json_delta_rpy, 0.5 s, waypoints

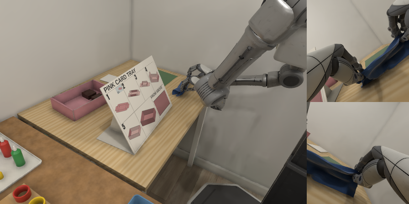R 636 -242 60, 71 23 -67, 64 20 75, 0, tips 18 44 133, 24 58 135, 7 60 135, -11 54 131. L 556 -84 53, 66 10 -74, -73 -12 -67, 0, tips 17 -42 134, 26 -55 136, 6 -55 136, -11 -51 132. Base. Camera -43 835 630, 57 -62 -54, -70 -71 7

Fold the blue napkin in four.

{"right": {"position": {"x": -0.6, "y": 0.5, "z": 1.7}, "rotation": {"roll": 0.0, "pitch": -0.6, "yaw": 0.0}, "thumb": {"thumb_x": 0.0, "thumb_y": 6.1, "thumb_z": -2.0}, "index": {"index_x": -0.8, "index_y": -4.7, "index_z": -1.8}, "middle": {"middle_x": -0.2, "middle_y": -1.9, "middle_z": -1.1}, "ring": {"ring_x": 0.0, "ring_y": 0.8, "ring_z": 0.0}}, "left": {"position": {"x": -0.1, "y": 0.4, "z": -1.1}, "rotation": {"roll": 0.0, "pitch": 0.2, "yaw": 0.0}, "thumb": {"thumb_x": 1.0, "thumb_y": -10.4, "thumb_z": -3.5}, "index": {"index_x": -2.0, "index_y": 7.1, "index_z": -2.6}, "middle": {"middle_x": -0.2, "middle_y": 3.5, "middle_z": -1.7}, "ring": {"ring_x": 0.0, "ring_y": -0.8, "ring_z": -0.1}}, "base": {"forward": -0.1, "left": 0.0, "turn_left": 0.0}}
